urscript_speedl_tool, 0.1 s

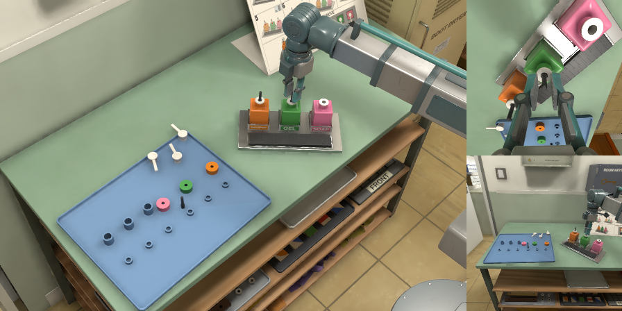R 166 1058 1077, 0 100 -1, 68 -1 -74, 17. Base. Camera 1184, 1 77 63, 100 -1 0

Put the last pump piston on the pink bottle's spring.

speedl(in_tool([-0.107, 0.011, -0.129, 0.00, 0.00, 0.00]), a=5)
rq_move(210)
set_base([0.000, 0.000, 0.00])
